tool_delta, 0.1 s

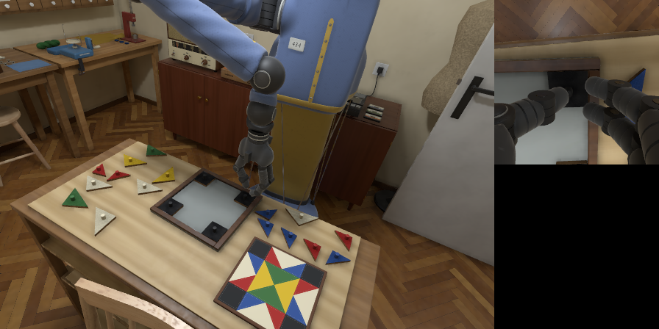R 69 584 659, 0 100 0, 81 0 -59, 16, tips 0 -20 176, 15 18 178, -15 18 178. Base. Camera 663, 6 60 80, 100 -9 0

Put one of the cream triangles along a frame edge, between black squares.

R511540493500500505501t500500500i500500500m500500500 B500500500
